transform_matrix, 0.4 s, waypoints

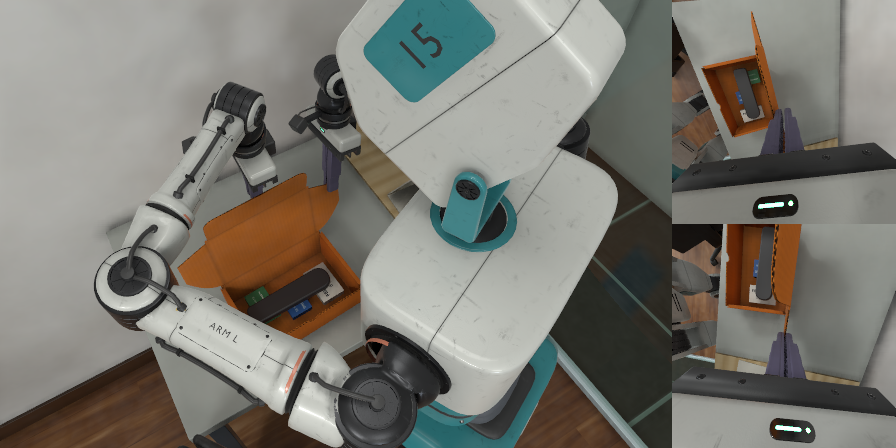R 427 -162 952, -3 16 -99, 93 -35 -8, 2. L 486 -8 1044, 17 -8 -98, 90 -39 19, 5. Base. Camera -41 384 1847, 37 -43 -82, -80 -60 -4
right matrix: 0.360 0.933 -0.028 0.427 0.923 -0.351 0.158 -0.162 0.137 -0.083 -0.987 0.952; gripper: 0.002
left matrix: 0.400 0.900 0.171 0.486 0.916 -0.393 -0.079 -0.008 -0.004 0.189 -0.982 1.044; gripper: 0.005
base: 0.000 0.000 0.000

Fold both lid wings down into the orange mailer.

right matrix: 0.369 0.929 -0.030 0.429 0.919 -0.360 0.162 -0.163 0.140 -0.088 -0.986 0.948; gripper: 0.000
left matrix: 0.402 0.902 0.156 0.465 0.916 -0.395 -0.071 0.013 -0.002 0.172 -0.985 1.011; gripper: 0.008
